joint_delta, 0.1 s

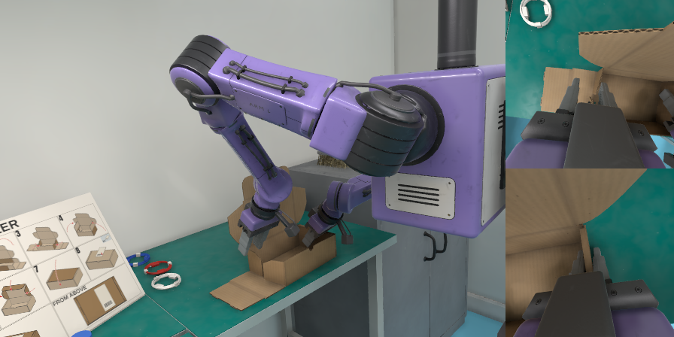R joints 46 39 96 112 -141 -95 110, 490 -119 29, 63 -10 -77, -5 -99 9, 16. L joints 119 22 34 119 -116 -49 124, 492 121 99, 50 -5 -86, -7 -100 1, 38. Torso joints 764. Base. Camera -207 752 504, 71 -67 -21, -70 -71 -9

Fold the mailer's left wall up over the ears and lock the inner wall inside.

R495488491478484501505496 L536512471437843593138507 B500500500
